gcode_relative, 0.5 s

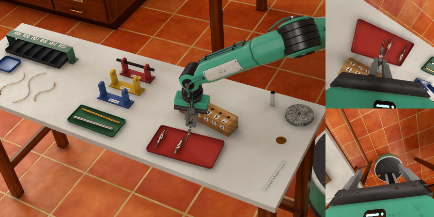R 491 97 267, 0 0 -100, 0 -100 0, 110. L 402 733 105, 10 5 -99, 88 45 11, 12. Camera -501 1694 1398, 54 -50 -68, -75 -65 -12

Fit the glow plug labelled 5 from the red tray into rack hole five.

T2 G91 G1 X-4.4 Y-12.0 Z58.8 A-14.0 B-12.4 C9.8 S0.4
